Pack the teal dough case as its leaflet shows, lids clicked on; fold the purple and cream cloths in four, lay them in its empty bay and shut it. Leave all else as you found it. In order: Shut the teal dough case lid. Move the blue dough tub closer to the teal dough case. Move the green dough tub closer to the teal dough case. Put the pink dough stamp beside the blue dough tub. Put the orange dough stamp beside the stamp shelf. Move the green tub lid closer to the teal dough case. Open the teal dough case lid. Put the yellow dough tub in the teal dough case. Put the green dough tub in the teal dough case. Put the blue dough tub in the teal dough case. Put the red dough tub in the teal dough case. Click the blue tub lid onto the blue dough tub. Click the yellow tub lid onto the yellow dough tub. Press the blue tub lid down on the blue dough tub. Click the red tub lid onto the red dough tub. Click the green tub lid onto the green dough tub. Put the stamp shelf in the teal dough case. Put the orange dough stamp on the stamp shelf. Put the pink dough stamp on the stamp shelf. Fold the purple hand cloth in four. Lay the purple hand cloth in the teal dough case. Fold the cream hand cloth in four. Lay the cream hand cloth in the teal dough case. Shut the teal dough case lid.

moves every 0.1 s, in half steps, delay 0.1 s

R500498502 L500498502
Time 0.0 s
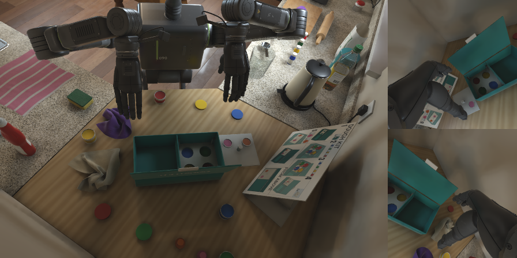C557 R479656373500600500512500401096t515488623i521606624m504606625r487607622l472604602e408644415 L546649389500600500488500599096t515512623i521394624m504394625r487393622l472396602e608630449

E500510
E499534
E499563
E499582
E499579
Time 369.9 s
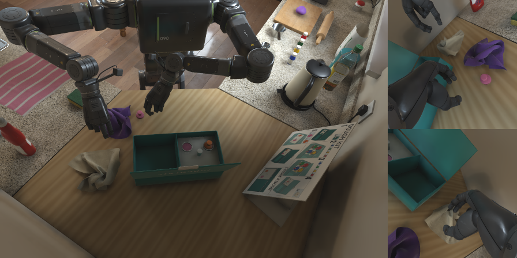C557 R449700374500600500538500407040t515520624i524574625m506575625r490540566l479539560e374652441 L487718413500600501561499579037t515479625i524427625m507427625r490459566l479461560e582655420

L436532532500508500500e425526487
L453536523500504500500e444536493
L468542516e466560500
L478538511e477566505
L485530508e487558506
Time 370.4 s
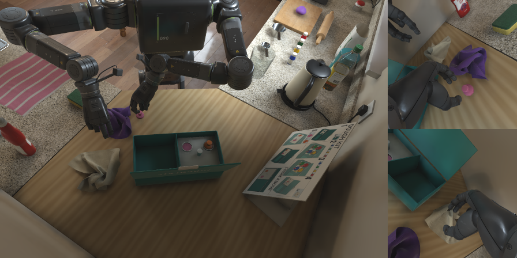C557 R449700374500600500538500407040t515520624i524574625m506575625r490540566l479539560e374652441 L474727419500600501565499576037t515479625i524427625m507427625r490459566l479461560e567663418

L489518505e489536505
L496508503e492518503
hold
hold
hold
hold
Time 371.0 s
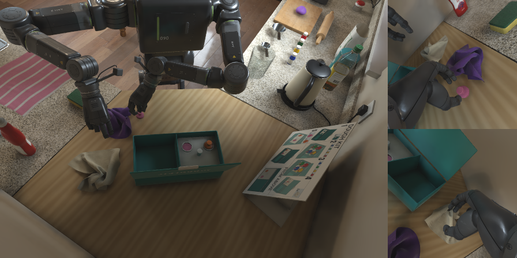C557 R449700374500600500538500407040t515520624i524574625m506575625r490540566l479539560e374652441 L472730420500600500565500576037t515479625i524427625m507427625r490459566l479461560e565671419

hold
L502498500
L502498498
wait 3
L502502502e500510502
L502508502e497524506
L502516502e501534508
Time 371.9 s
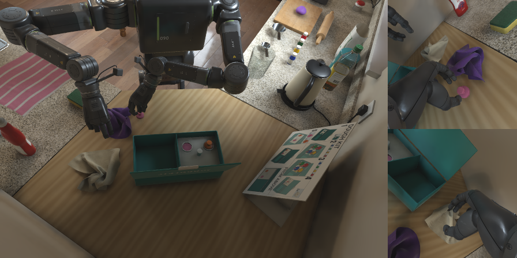C557 R449700374500600500538500407040t515520624i524574625m506575625r490540566l479539560e374652441 L472730419500600500565500576037t515479625i524427625m507427625r490459566l479461560e565672419

L500520502500502500500e501538510
L500520502e501536510
L500520502e501534510
L502518502e501536512
L502516500e501532512
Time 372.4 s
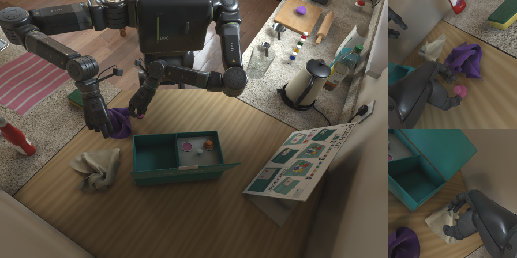C557 R449700374500600500538500407040t515520624i524574625m506575625r490540566l479539560e374652441 L472735419500600501566499576037t515479625i524427625m507427625r490459566l479461560e566680421

L502516502
L502516502
L502512502
L502508502
hold
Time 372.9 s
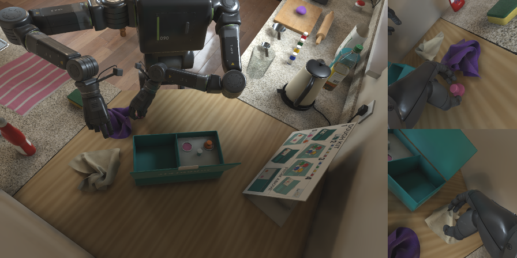C557 R449700374500600500538500407040t515520624i524574625m506575625r490540566l479539560e374652441 L472739419500600500565500576037t515479625i524427625m507427625r490459566l479461560e566685423

hold
L502498500
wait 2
Lt500494500i500505500m500505500
hold
Lt500495500i500506500m500505500
